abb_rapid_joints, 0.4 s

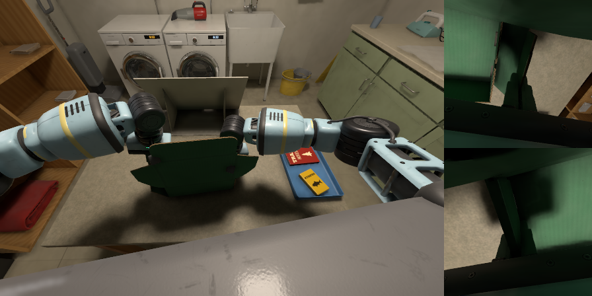R joints 89 26 -91 91 72 -79 -112, 478 -103 22, 0 2 -100, 3 100 2, 9. L joints 98 28 -89 96 75 -100 -112, 484 158 122, 0 25 -97, 1 97 25, 2. Torso joints 464. Base. Head -10 52. Camera 151 -13 575, 61 -11 -78, -18 -98 0
T_ROB_R: MoveAbsJ [88.6,26.2,-91.5,91.2,71.5,-79.2,-111.7], vmax, fine, tool0;
T_ROB_R: g_MoveTo 9.5;
T_ROB_L: MoveAbsJ [98.4,27.9,-89.2,96.4,74.8,-100.3,-112.2], vmax, fine, tool0;
T_ROB_L: g_MoveTo 2.3;
Set_torso [463.8];
Set_base [0.0,0.0,0.0];
Set_head [-10.2,51.6];

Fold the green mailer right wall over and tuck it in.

T_ROB_R: MoveAbsJ [88.5,25.8,-91.8,90.8,71.4,-79.5,-111.6], vmax, fine, tool0;
T_ROB_R: g_MoveTo 7.9;
T_ROB_L: MoveAbsJ [99.2,22.2,-88.1,93.6,76.0,-102.5,-109.5], vmax, fine, tool0;
T_ROB_L: g_MoveTo 22.3;
Set_head [-10.1,51.5];
